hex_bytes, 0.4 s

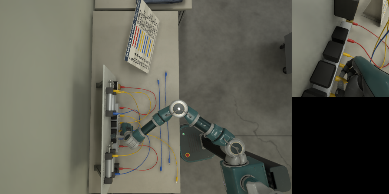R -173 1216 -143, -41 84 -34, 6 40 91, 0, tips 16 36 106, 18 57 108, 6 45 62, -10 43 56, -20 38 54. Camera 1320, 0 100 7, 100 0 0

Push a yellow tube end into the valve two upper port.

8317F38138017FF7FEFFF800800800800800800800800800800800800800800800
